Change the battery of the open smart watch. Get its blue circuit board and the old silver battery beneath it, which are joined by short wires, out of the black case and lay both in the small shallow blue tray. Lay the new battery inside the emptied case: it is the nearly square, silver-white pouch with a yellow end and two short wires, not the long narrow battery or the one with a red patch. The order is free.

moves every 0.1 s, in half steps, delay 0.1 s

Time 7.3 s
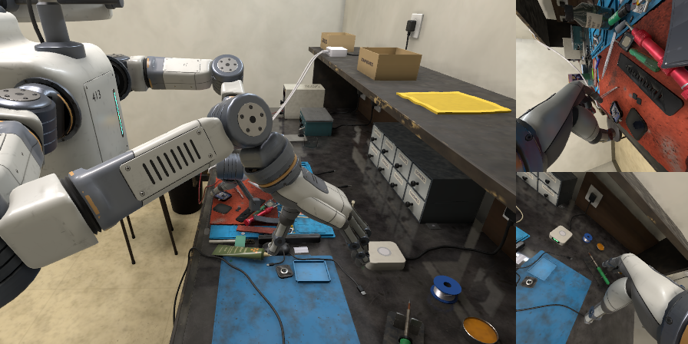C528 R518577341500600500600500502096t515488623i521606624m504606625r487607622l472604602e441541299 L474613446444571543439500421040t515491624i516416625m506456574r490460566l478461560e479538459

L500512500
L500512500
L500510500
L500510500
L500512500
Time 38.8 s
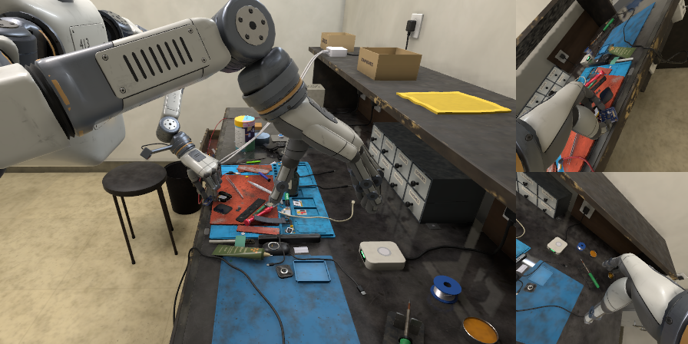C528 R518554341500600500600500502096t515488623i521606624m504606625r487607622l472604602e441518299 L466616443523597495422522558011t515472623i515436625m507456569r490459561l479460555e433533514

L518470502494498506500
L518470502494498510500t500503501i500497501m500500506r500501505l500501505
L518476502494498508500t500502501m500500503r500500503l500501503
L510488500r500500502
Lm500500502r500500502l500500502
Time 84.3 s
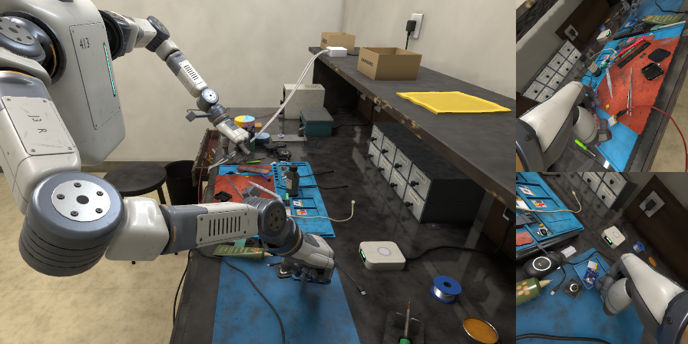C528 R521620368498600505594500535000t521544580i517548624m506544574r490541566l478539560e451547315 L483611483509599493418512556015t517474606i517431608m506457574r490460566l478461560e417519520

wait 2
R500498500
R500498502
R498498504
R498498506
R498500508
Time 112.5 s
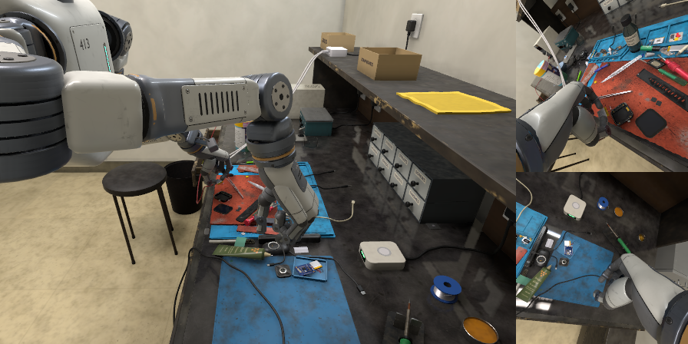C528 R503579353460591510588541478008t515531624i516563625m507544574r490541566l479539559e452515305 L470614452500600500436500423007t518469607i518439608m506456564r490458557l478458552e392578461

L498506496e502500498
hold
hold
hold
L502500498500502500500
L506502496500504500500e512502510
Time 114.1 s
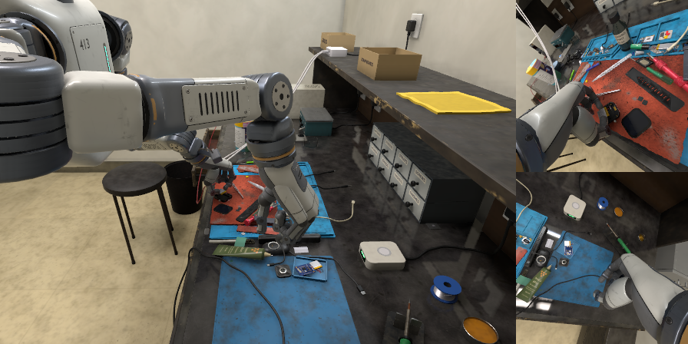C528 R503579353460591510588541478008t515531624i516563625m507544574r490541566l479539559e452515305 L473618448500600500434500425007t518469607i518439608m506456564r490458557l478458552e397579464

L500510500
L500512500
L500512500
hold
L500500500
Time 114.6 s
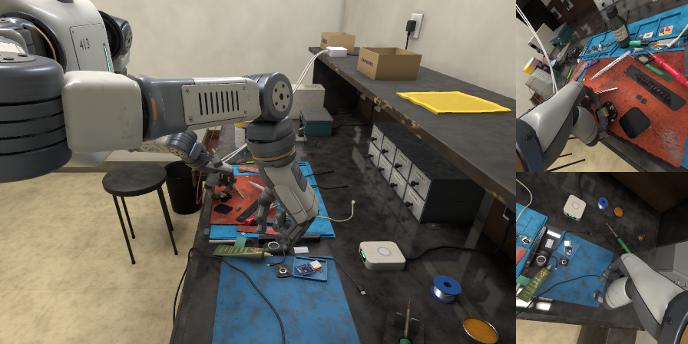C528 R503579353460591510588541478008t515531624i516563625m507544574r490541566l479539559e452515305 L473621448500600500434500425007t518469607i518439607m506456564r490458557l478458552e397579464

hold
L500500500
hold
hold
hold
Lt500498498i500502499
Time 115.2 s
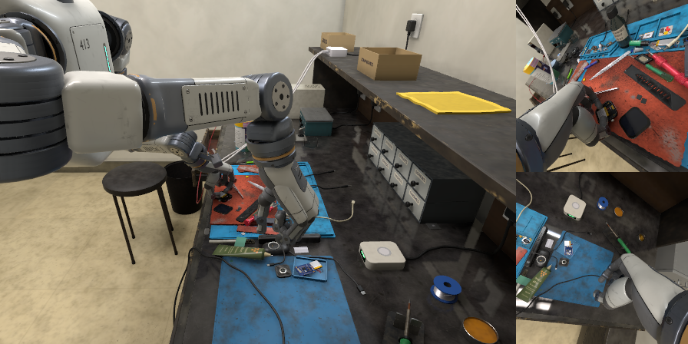C528 R503579353460591510588541478008t515531624i516563625m507544574r490541566l479539559e452515305 L473621448500600500434500425007t518469607i518439608m506456564r490458557l478458552e397579464

L502500498t500499500i500501500
Lt500502500i500498500
Lt500504501i500497500
Lt500503500
L500496500
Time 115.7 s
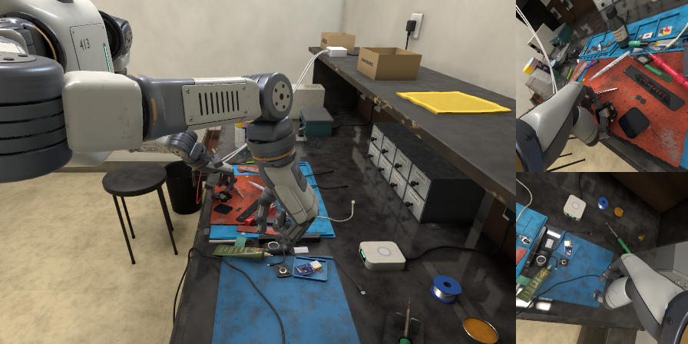C528 R503579353460591510588541478008t515531624i516563625m507544574r490541566l479539559e452515305 L473620448500600500434500425011t518472607i518436608m506456564r490458557l478458552e397579464

L498482500
L500464504500502500500i500499500m500501503r500500502l500501502
L504448516500506500500m500500506l501502503
L509438534500510502500t500500499m500501507r500502506l500501502
L514446558500518502500m500500506l501502503
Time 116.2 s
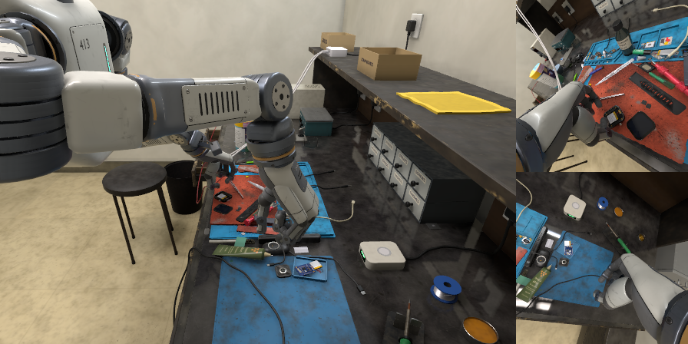C528 R503579353460591510588541478008t515531624i516563625m507544574r490541566l479539559e452515305 L473612450500600499432500427012t518472607i518435608m506456569r490458559l478460554e398579465

L520458579500524500500m500500504r499500504l501502503
L522464587500528500500r500500502e502470586
L524466587500528500500r500500502l500500502e500462588
L524468581500526500500
L520470575500524500500
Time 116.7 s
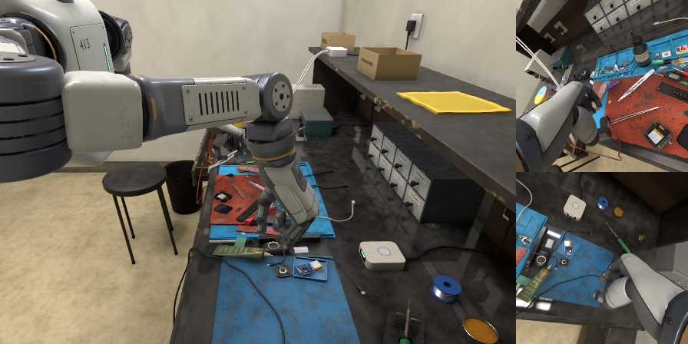C528 R503579353460591510588541478008t515531624i516563625m507544574r490541566l479539559e452515305 L480599474499600500415499447012t518472606i518435608m506456574r490460565l479462558e399571487

L514478558500520500500r500500501l500500501
L511484542500514498500
L507490522500508498500l500499501
hold
hold
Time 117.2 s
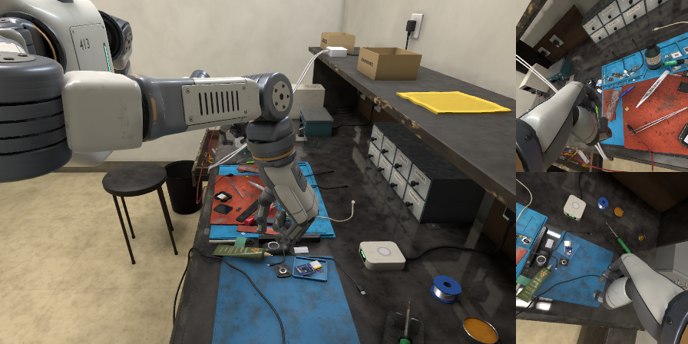C528 R503579353460591510588541478008t515531624i516563625m507544574r490541566l479539559e452515305 L482595483500600500410500457012t518472606i518435608m506456574r490460566l478461559e398565495

hold
hold
hold
hold
hold
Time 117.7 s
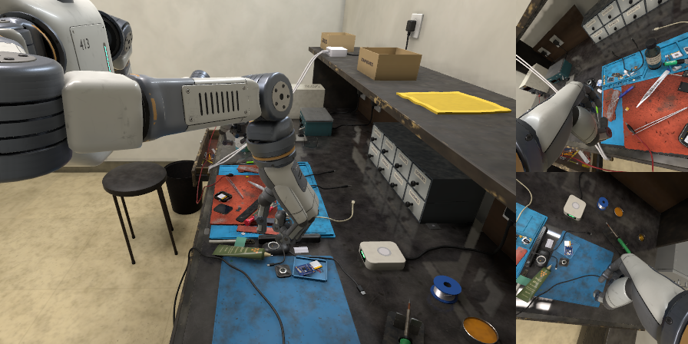C528 R503579353460591510588541478008t515531624i516563625m507544574r490541566l479539559e452515305 L482595483500600500410500457012t518472606i518435608m506456574r490460566l478461559e398565495

hold
hold
hold
hold
hold
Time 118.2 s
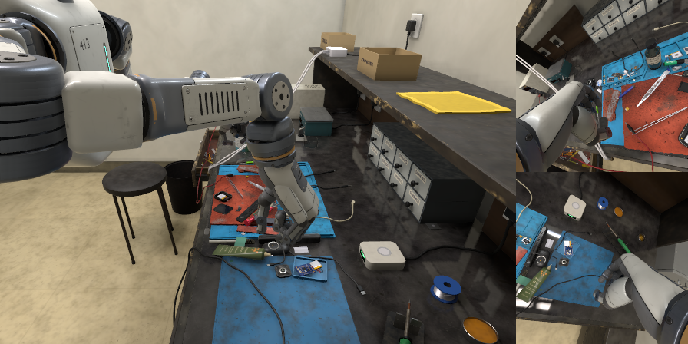C528 R503579353460591510588541478008t515531624i516563625m507544574r490541566l479539559e452515305 L482595483500600500410500457012t518472606i518435608m506456574r490460566l478461559e398565495

done
